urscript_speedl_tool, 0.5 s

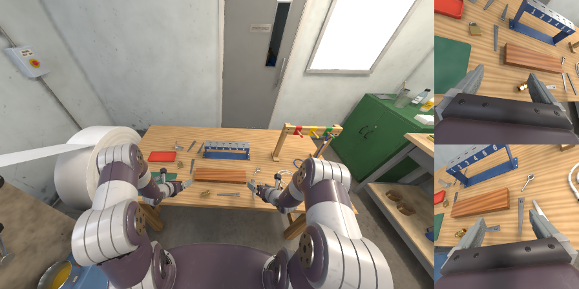R 223 705 421, -21 64 74, 97 25 5, 94. L -195 706 446, 30 64 71, 95 -26 -17, 94. Base. Camera 1690, 0 68 73, 100 0 0

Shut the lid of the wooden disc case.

speedl(in_tool([-0.001, 0.002, -0.001, 0.00, 0.00, 0.00]), a=5) # right
rq_move(0) # right
speedl(in_tool([0.000, 0.000, -0.002, 0.00, 0.00, 0.00]), a=5) # left
rq_move(0) # left
set_base([0.000, 0.000, 0.000])
